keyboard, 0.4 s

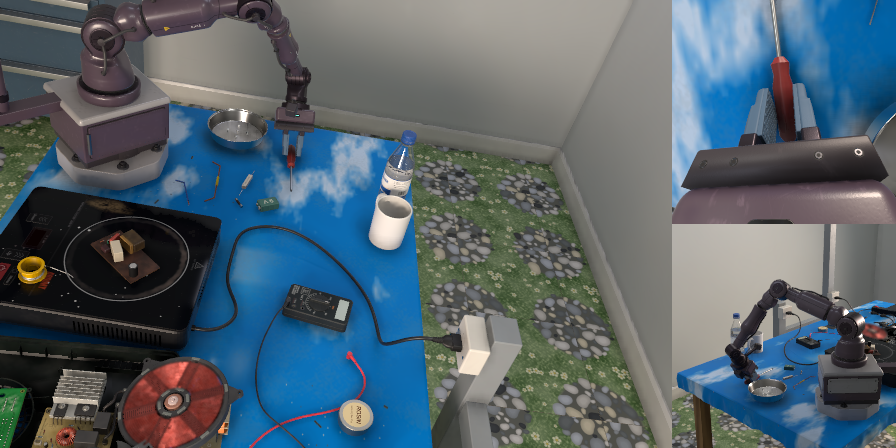R 43 900 1300, 5 82 -57, -100 0 -8, 21. Camera 1644, 11 65 75, 99 -17 0

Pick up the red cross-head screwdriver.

> r60 s2 x21
